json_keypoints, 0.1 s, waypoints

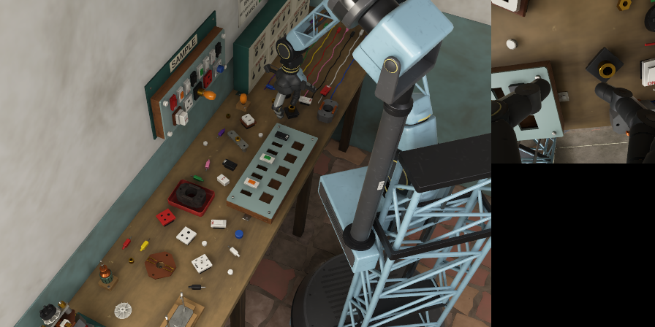R 582 200 891, 0 0 -100, 61 -79 0, 57, tips 0 -41 176, 30 125 157, 0 39 178, -30 125 157. Camera -799 734 2347, 61 -17 -77, -26 -97 1
{"arm": {"points": [582.2, 200.2, 1010.7, 558.3, 230.6, 890.8, 605.3, 169.4, 890.7], "thumb": [0.0, -41.3, 175.6], "index": [30.3, 124.8, 156.7], "middle": [0.0, 39.0, 178.4], "ring": [-30.3, 124.6, 157.0]}}

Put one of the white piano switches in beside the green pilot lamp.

{"arm": {"points": [608.4, 167.8, 1010.1, 571.4, 180.2, 890.3, 644.9, 156.3, 890.0], "thumb": [0.0, -41.1, 176.4], "index": [30.3, 125.1, 156.7], "middle": [0.0, 38.8, 178.5], "ring": [-30.3, 124.4, 157.6]}}
